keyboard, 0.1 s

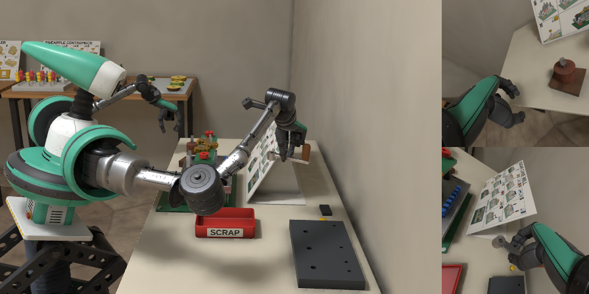R 190 489 1344, 1 100 1, 44 -1 90, 13, tips 15 32 124, 23 60 125, 6 60 125, -10 43 55, -22 42 50. L -205 577 1899, 0 100 0, -86 0 -51, 38, tips 16 -20 124, 24 -73 126, 6 -73 125, -10 -40 66, -22 -40 59. Base. Camera 692, 0 33 95, 100 0 0

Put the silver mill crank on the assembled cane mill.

R> a13 r3 w9 e4 x12
